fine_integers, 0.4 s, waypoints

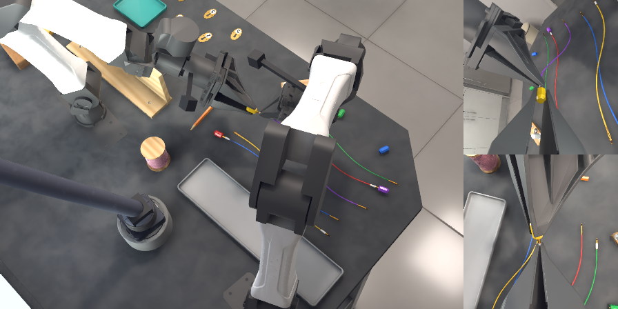R 299 -19 124, -29 43 -85, 84 55 -1, 2. L 282 7 128, 50 -77 -40, -55 8 -83, 11. Camera -44 -473 1073, 22 40 -89, 77 -64 -9
29852,-1882,12383,-12587,-23134,-3382,210,28179,741,12817,-12413,22487,-16738,1108

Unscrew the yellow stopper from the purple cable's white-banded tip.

29951,-1949,12365,-12619,-23130,-3309,0,28245,802,12703,-12413,22487,-16738,3600
